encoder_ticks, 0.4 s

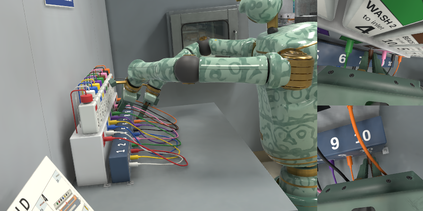R joints 112 42 -119 88 -119 52 -146, 667 -256 47, 50 7 -86, 15 -99 0, 12. L joints 108 3 -102 58 -111 53 -116, 713 -64 143, 54 -37 -76, 11 -86 50, 12. Torso joints 235. Base. Camera 374 1320 504, 12 -96 -25, -99 -10 -9
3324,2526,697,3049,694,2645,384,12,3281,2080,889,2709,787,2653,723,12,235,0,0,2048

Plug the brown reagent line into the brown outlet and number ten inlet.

3316,2519,702,3030,700,2635,377,0,3274,2069,892,2679,795,2649,700,0,235,0,0,2048
